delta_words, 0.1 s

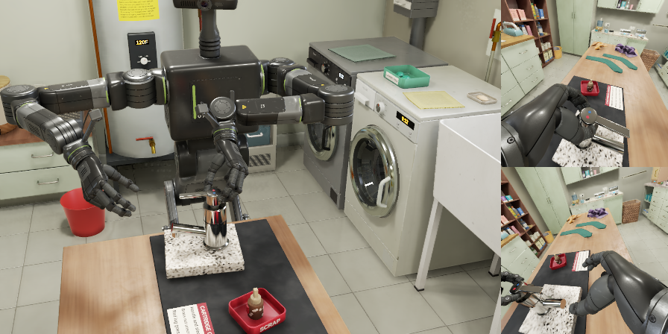R -278 645 1058, 76 64 4, 5 0 -100, 80, tips 15 -1 124, 24 94 126, 7 94 125, -10 40 66, -22 39 60. L -82 663 1111, -43 76 -50, -76 0 65, 35, tips 16 -19 124, 24 -70 126, 6 -69 125, -10 -43 55, -22 -42 51. Base. Camera 850, 0 47 88, 100 0 0

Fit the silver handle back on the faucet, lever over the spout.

R right 0 close 1t500500500i500500500m500500500r500500500l500500500 L right 0 tipaway 0 open 2t500502500i500498500m500499500r500501500l500500500 B500500500
